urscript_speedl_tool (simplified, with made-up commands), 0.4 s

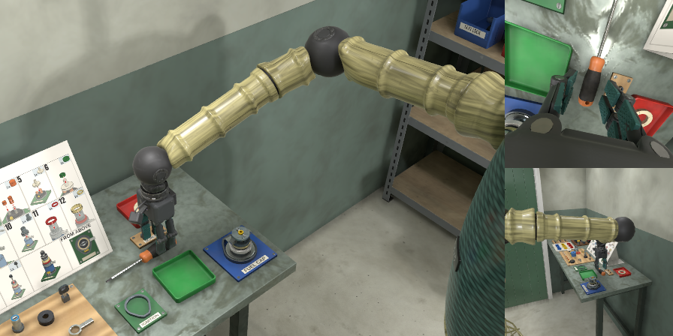R -184 1143 1082, 0 100 0, -66 0 75, 51. Camera 1201, 3 64 76, 100 -4 0

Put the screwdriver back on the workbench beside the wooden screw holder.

speedl(in_tool([-0.002, -0.002, -0.230, 0.00, -0.01, 0.00]), a=5)
rq_move(8)
